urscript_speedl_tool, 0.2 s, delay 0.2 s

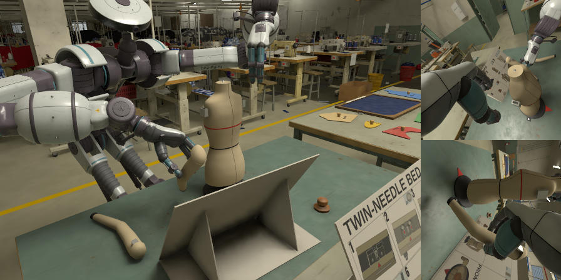R -86 402 761, 47 67 -57, 77 1 64, 33, tips 21 30 153, 29 82 154, 6 85 154. L 146 162 968, 0 100 1, 17 -1 99, 71, tips 21 -12 153, 30 -104 155, 6 -104 155. Base. Camera 593, -1 38 93, 100 3 0

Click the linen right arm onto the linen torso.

speedl(in_tool([-0.166, -0.045, 0.004, -0.03, -0.94, 0.02]), a=5) # right
rq_move(216) # right
set_thumb([0.000, 0.000, 0.000]) # right
set_index([0.000, 0.000, 0.000]) # right
set_middle([0.000, 0.000, 0.000]) # right
speedl(in_tool([0.084, -0.179, -0.131, 0.00, -0.04, 0.15]), a=5) # left
rq_move(101) # left
set_thumb([0.000, 0.000, 0.000]) # left
set_index([0.000, 0.000, 0.000]) # left
set_middle([0.000, 0.000, 0.000]) # left
set_base([0.000, 0.000, 0.00])
